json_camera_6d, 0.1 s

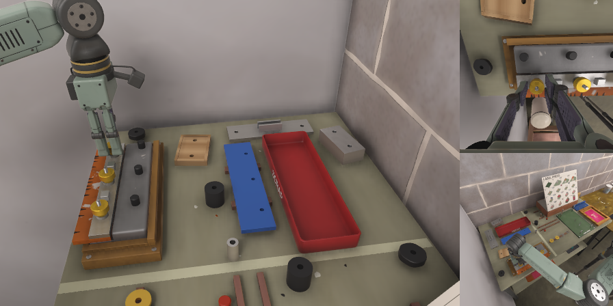R -233 -24 730, 3 81 58, 10 58 -81, 32. Base. Camera 484, -3 -81 -59
{"arm": {"position": [-0.233, -0.024, 0.730], "rotation": [0.995, -0.080, 0.064, 0.098, 0.580, -0.809], "gripper": 0.032}, "base": [0.000, 0.000, 0.000]}

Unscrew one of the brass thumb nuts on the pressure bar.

{"arm": {"position": [-0.233, -0.024, 0.730], "rotation": [0.910, 0.221, -0.350, -0.413, 0.548, -0.728], "gripper": 0.032}, "base": [0.000, 0.000, 0.000]}
